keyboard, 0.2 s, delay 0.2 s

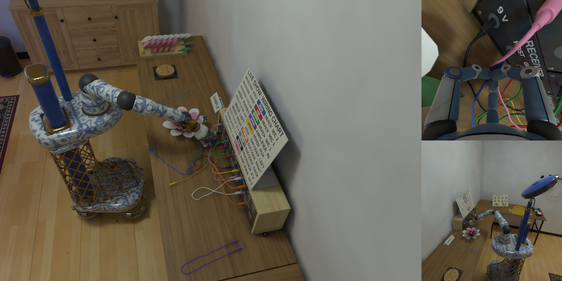R 80 1383 1257, 63 78 7, 48 -31 -82, 1, tips 0 -9 132, 7 3 129, -6 7 133. Base. Camera 1430, 4 74 67, 100 -5 0

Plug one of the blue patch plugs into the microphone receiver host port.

> d3 w1 x1
